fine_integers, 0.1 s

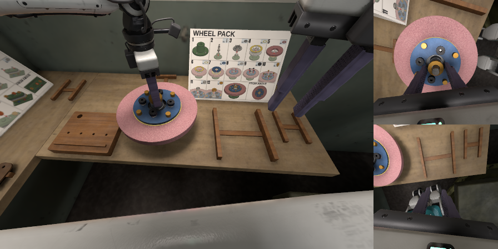R 300 -211 303, 0 0 -100, -42 -91 0, 35. L 501 70 166, 0 0 -100, -97 -25 0, 56. Base. Head -5 54. Camera 143 -7 484, 58 -6 -81, -9 -100 0
29979,-21060,30285,30696,-6684,35,3509,50148,6953,16588,-24856,19212,-2,5595,0,0,0,-946,9432

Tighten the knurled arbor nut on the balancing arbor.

29984,-21058,30284,30697,-6685,32,3509,50133,6951,16602,-25169,18816,-2,1596,15,1,4,-961,9434
